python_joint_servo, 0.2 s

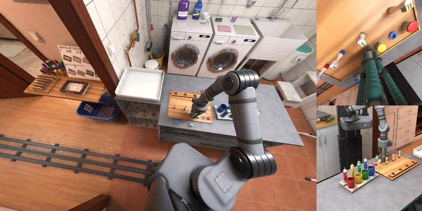R joints 22 -65 55 109 -5 18 8, 465 178 24, 0 0 -100, 51 -86 0, 21. Torso joints 822. Base. Camera -5 207 839, 41 29 -87, 57 -82 0
arm.servo_j([0.385, -1.128, 0.963, 1.909, -0.081, 0.313, 0.133])
arm.gripper.move(0.021)
torso.move(0.822)
base.move(0.000, 0.000, 0.000)

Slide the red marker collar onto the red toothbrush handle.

arm.servo_j([0.391, -1.117, 0.884, 1.937, -0.096, 0.372, 0.101])
arm.gripper.move(0.017)
